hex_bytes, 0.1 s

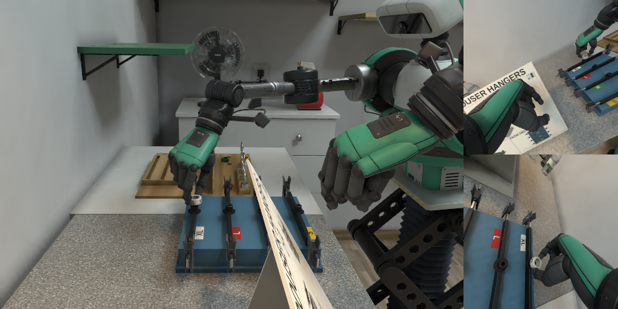R -73 320 734, -12 99 11, -47 4 -88, 11, tips 15 29 124, 15 64 125, 7 45 63, -10 42 56, -22 42 51. L 154 203 456, -4 97 25, 100 4 2, 12, tips 15 -28 124, 15 -66 125, 7 -43 74, -10 -41 66, -21 -40 59. Base. Camera 421, 1 30 95, 100 -2 0

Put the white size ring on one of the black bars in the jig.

80B803835800800800FFF800800800800800800800800800800800800800800800800800800800800800DE9800800800800800800800800800800800800800800800800800800
